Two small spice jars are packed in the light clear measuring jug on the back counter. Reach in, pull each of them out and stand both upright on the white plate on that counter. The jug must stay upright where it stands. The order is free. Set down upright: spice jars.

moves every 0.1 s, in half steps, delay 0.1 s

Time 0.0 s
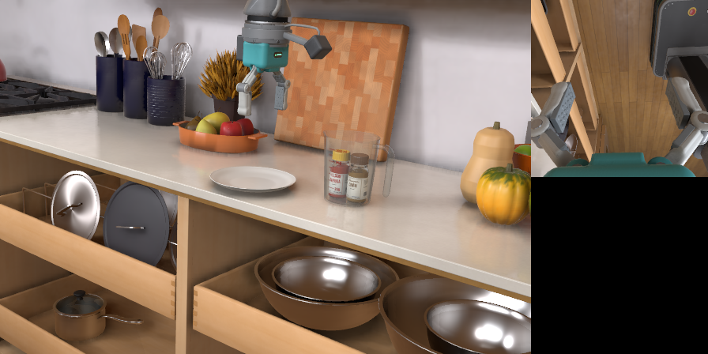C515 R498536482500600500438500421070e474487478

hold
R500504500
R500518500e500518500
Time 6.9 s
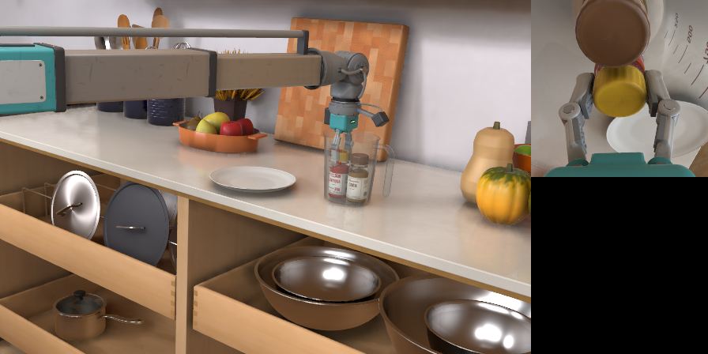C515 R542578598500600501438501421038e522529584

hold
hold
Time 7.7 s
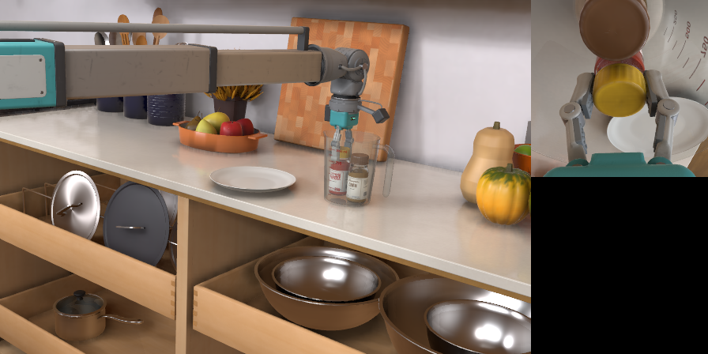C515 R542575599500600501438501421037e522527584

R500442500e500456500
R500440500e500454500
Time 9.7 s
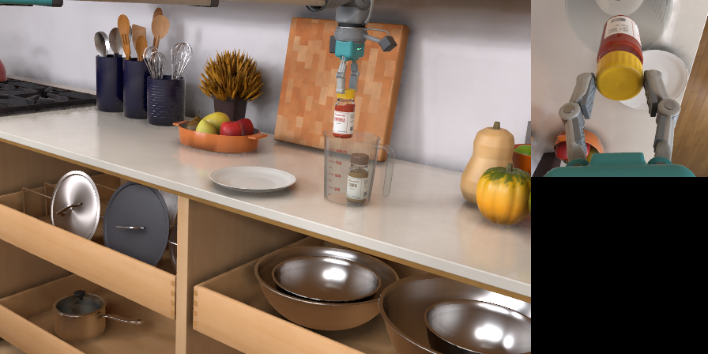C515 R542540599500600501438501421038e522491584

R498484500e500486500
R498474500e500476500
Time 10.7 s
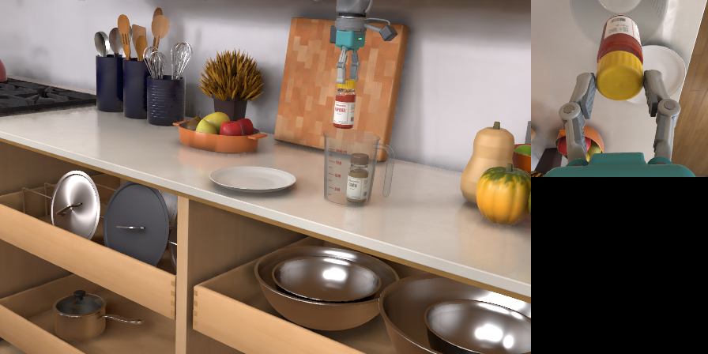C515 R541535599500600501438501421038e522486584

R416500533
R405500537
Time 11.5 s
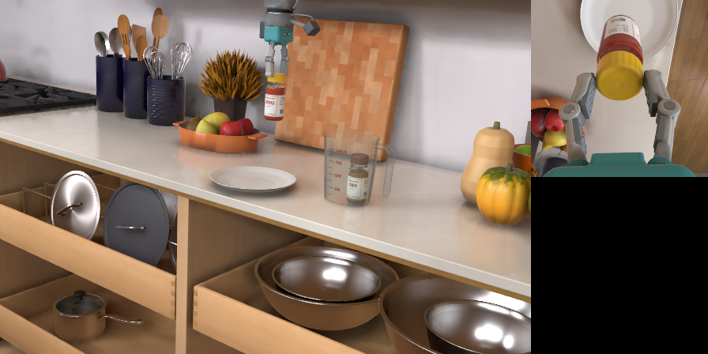C515 R502535614500600500438500421038e487486597

R431500525
R450500518
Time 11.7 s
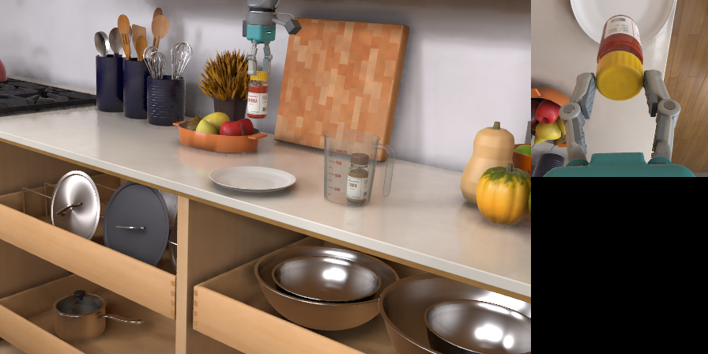C515 R493535618500600500438500421038e478486600

R474498510
hold
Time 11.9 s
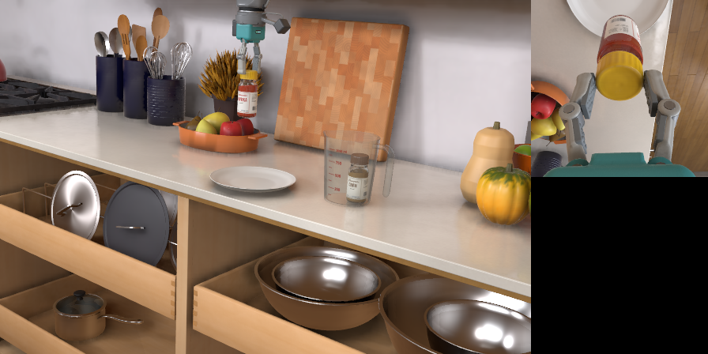C515 R488535620500600500438500421038e473486601

R500500500
hold
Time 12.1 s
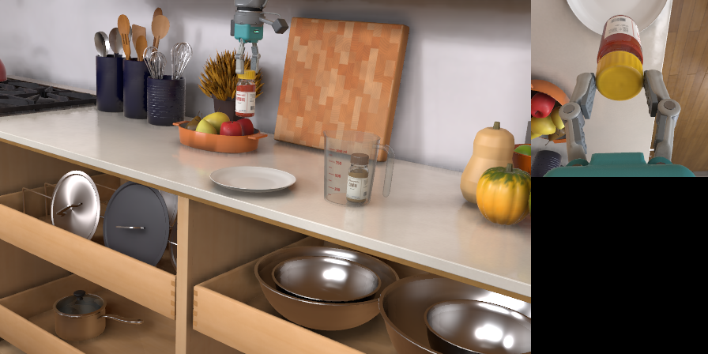C515 R488535620500600500438499421038e472486602

hold
R500506498e500508500
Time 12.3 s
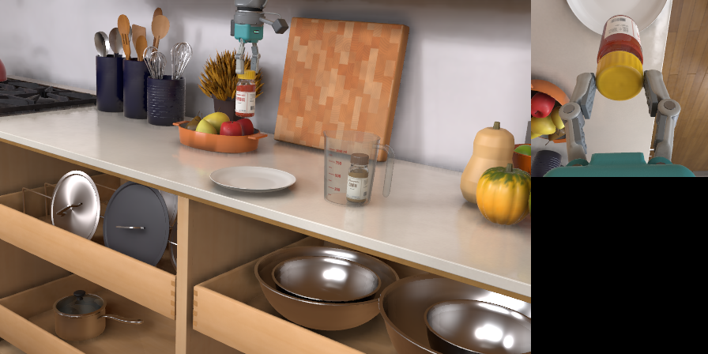C515 R488535620500600500438499421038e472486602

R500518498e500520500
R500532500e500534500
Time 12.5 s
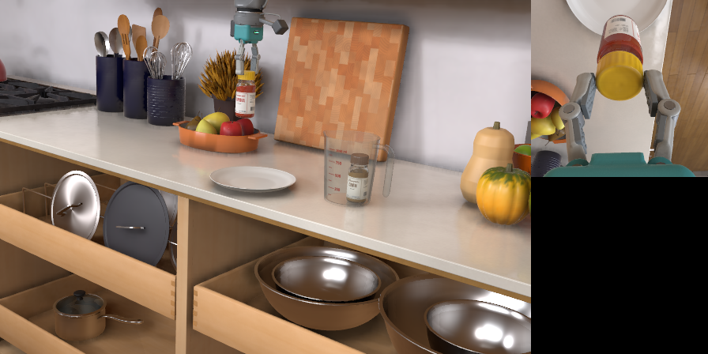C515 R488536620500600500438499421038e472486602

R500544500e500540500
R500554500e500544500
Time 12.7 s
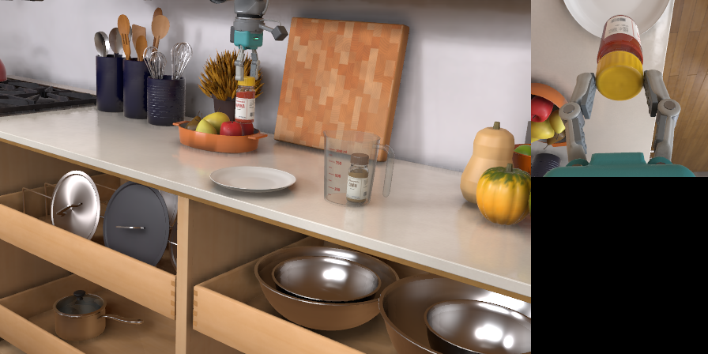C515 R488539620500600500438500421038e472489602

R500556500e500544500
R500556500e500544500
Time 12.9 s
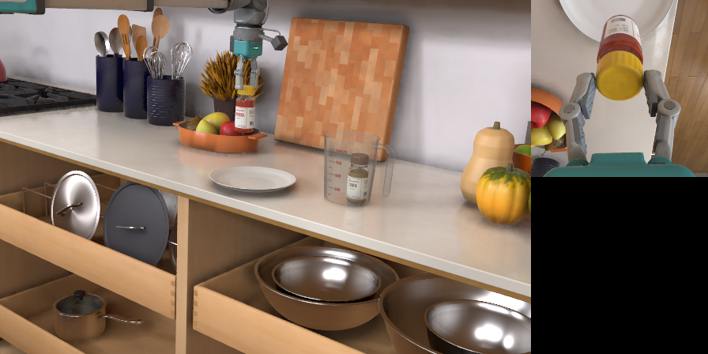C515 R488545620500600500438499421038e472494602

R500558500e500544500
R500554500e500544500
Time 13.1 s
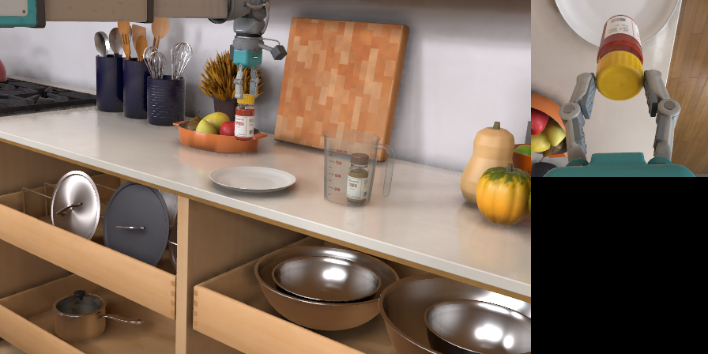C515 R488550620500600500438500421038e472500602

R500556498e500544500
R500556498e500544500
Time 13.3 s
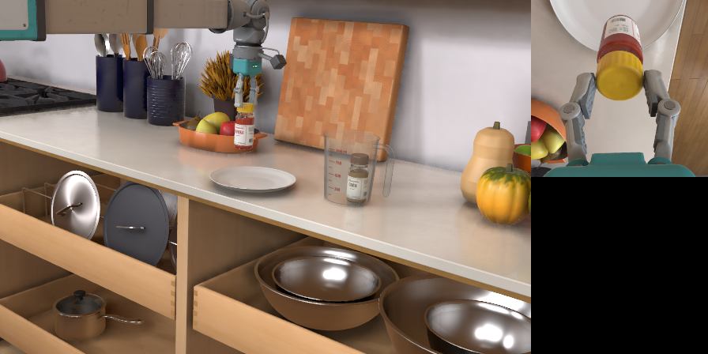C515 R488555620500600500438500421038e472504602

R500556500e500544500
R500556500e500544500
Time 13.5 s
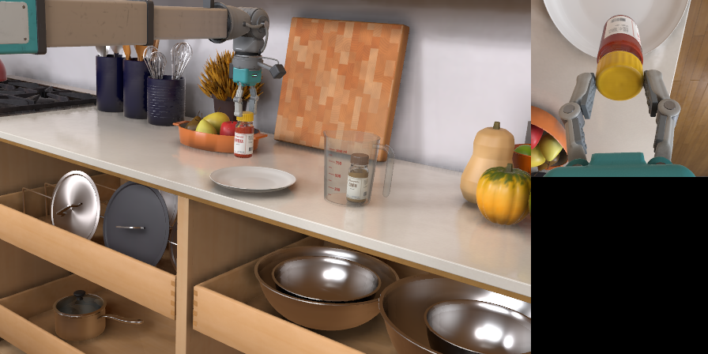C515 R488560620500600500438500421038e472510602

R500556500e500544500
R500554500e500544500
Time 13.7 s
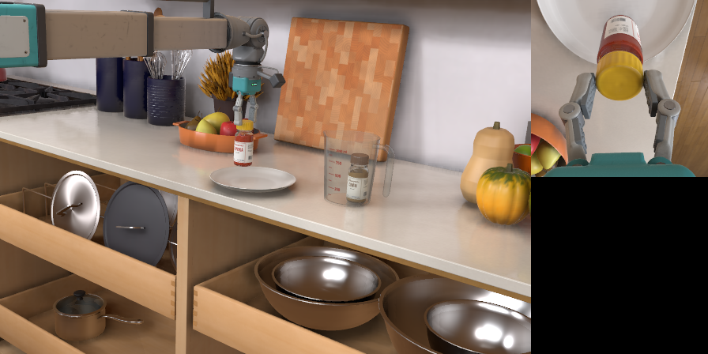C515 R488565620500600500438500421038e472514602

R500548500e500544500
R500534500e498536500
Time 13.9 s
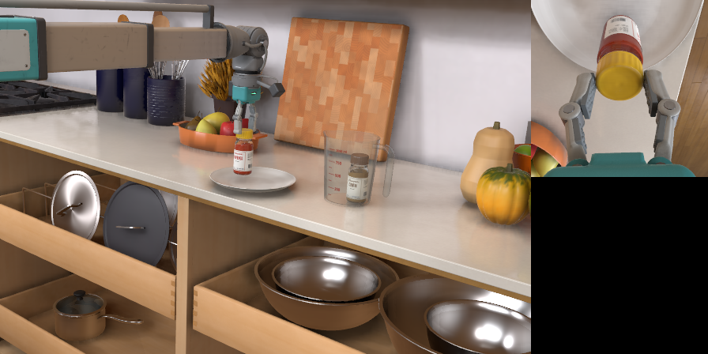C515 R488570620500600500438500421038e472520602

R500516498e498518500
hold
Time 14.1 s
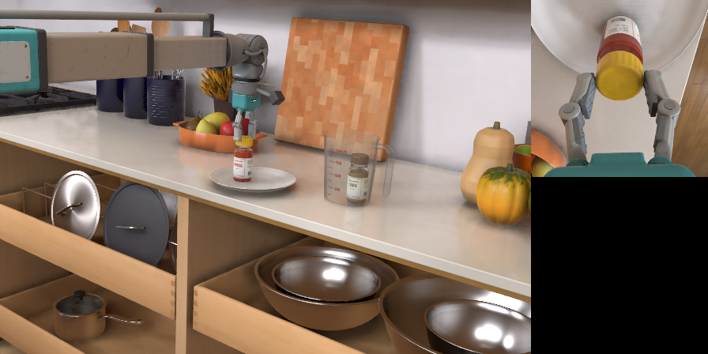C515 R488573620500600500438499421038e472524602

hold
hold
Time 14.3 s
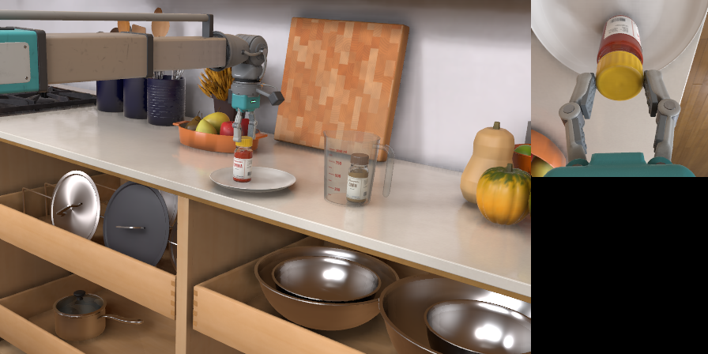C515 R488573620500600500438500421038e472524602

R500500500500500500532
hold
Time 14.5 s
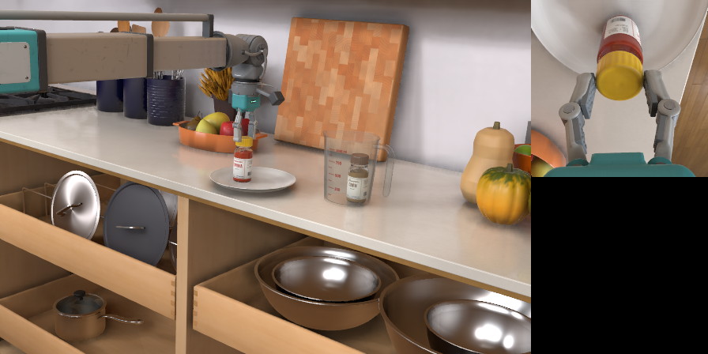C515 R488573620500600500438499421038e472524602

hold
hold
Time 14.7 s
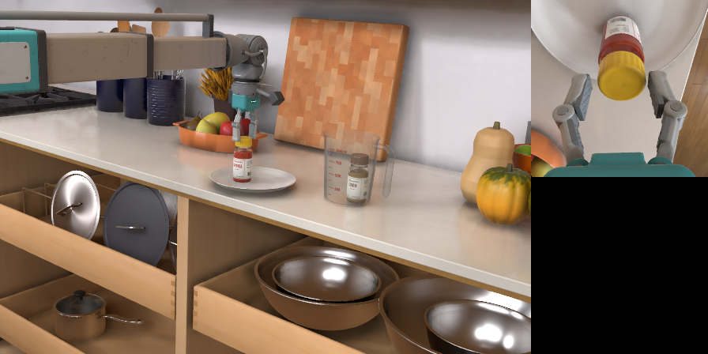C515 R488573620500600500438500421048e472524602

hold
hold
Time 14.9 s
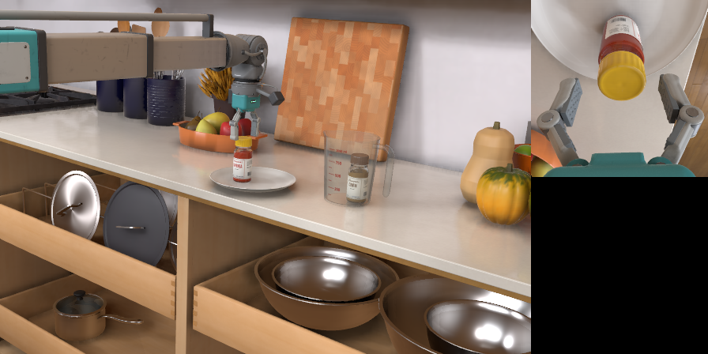C515 R488573620500600500438500421064e472524602

hold
hold
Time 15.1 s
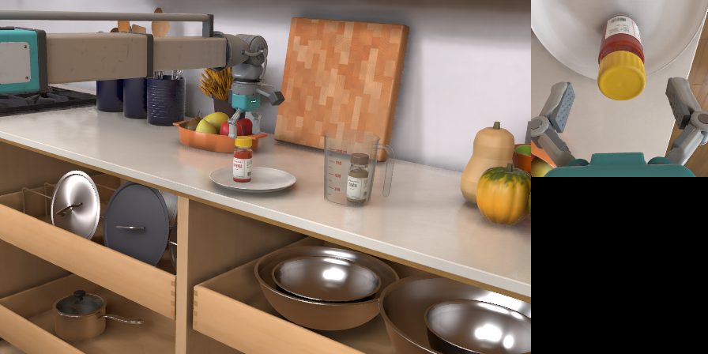C515 R488573620500600500438500421070e472524602

R500498500
R500486500e500486500
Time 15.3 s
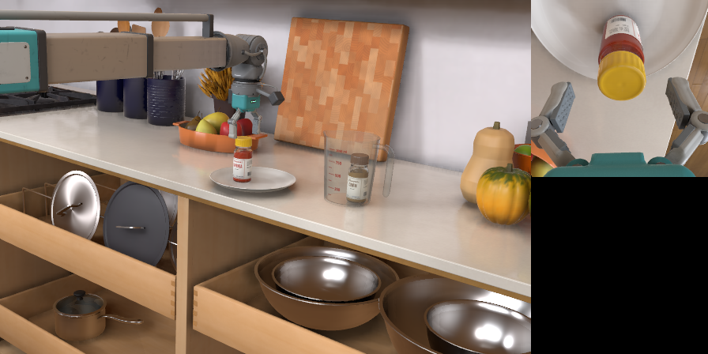C515 R488573620500600500438500421070e472524602

R500468500e500470500
R500452500e500458500
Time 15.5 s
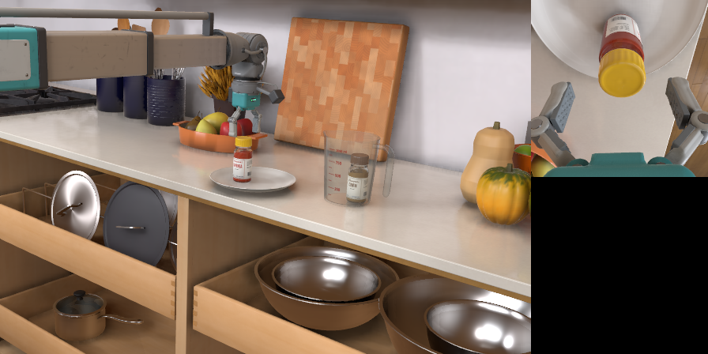C515 R488571620500600500438500421070e472523602

R500448500e500454500
R500450500e500454500
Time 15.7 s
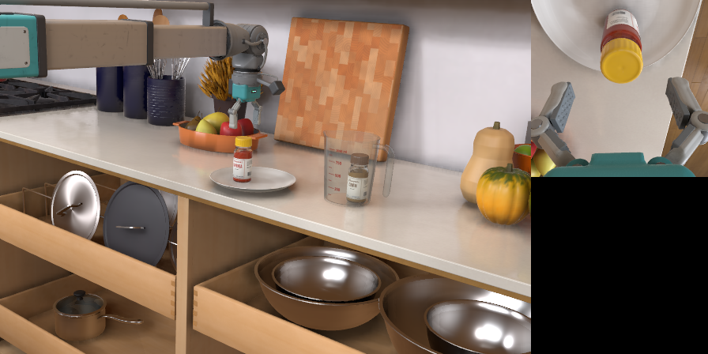C515 R488566620500600500438500421070e472518602

R500458500e500458500
R500474500e500474500
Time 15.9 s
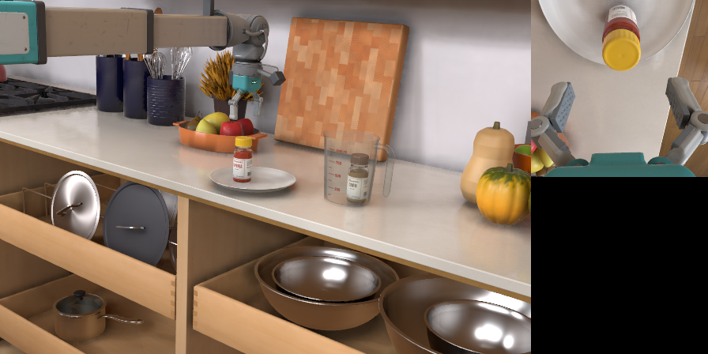C515 R488561620500600500438500421070e472513602

hold
hold
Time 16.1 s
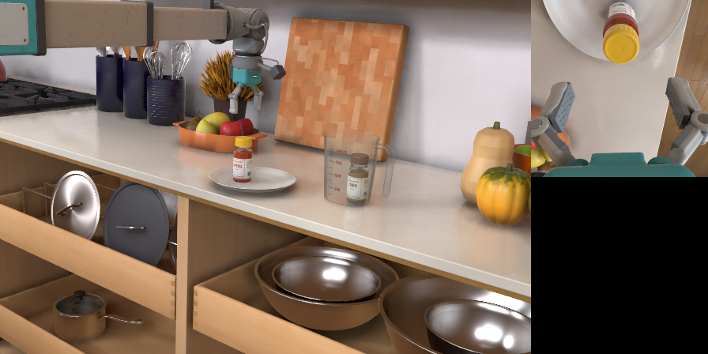C515 R488559620500600500438500421070e472510602

hold
hold
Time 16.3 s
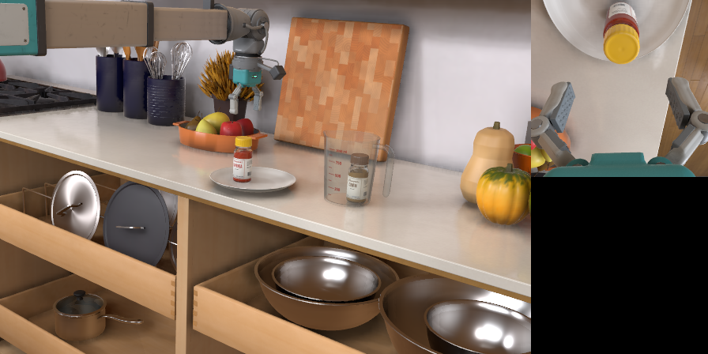C515 R488559620500600500438500421070e472510602

R529500486500500498481
R559500473
